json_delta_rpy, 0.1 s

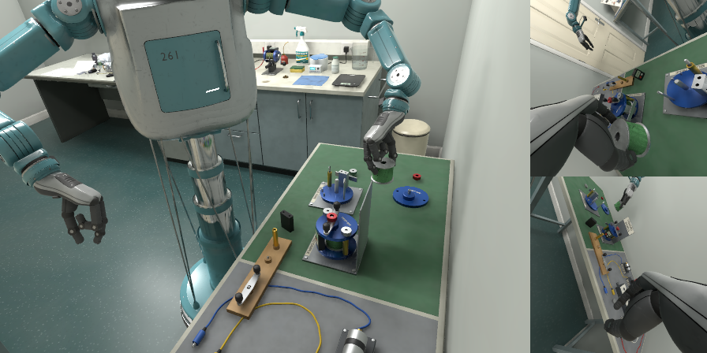R 459 -303 210, 31 -14 -94, 42 91 0, 12, tips 15 28 124, 15 65 126, 7 44 74. L 438 407 164, 33 7 -94, -19 98 1, 30, tips 15 -16 124, 15 -76 125, 7 -45 63. Base. Camera 1091 -105 656, -81 24 -53, 33 94 -9

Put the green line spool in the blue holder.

{"left": {"position": {"x": -17.3, "y": -8.9, "z": 1.0}, "rotation": {"roll": -0.3, "pitch": -0.2, "yaw": -3.8}, "grip": 0.15}}
